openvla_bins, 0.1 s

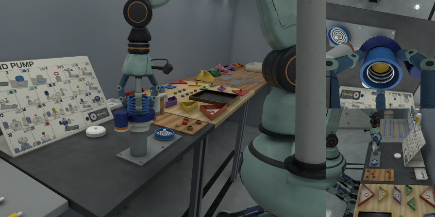R -73 -11 685, -4 95 32, -81 16 -56, 68, tips 0 -42 147, 37 21 147, -36 21 147. Base. Camera 376, 4 -95 -31

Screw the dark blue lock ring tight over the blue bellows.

128 128 128 129 91 116 124 128 128 128 128 128 128 128 128 128 128 128 128
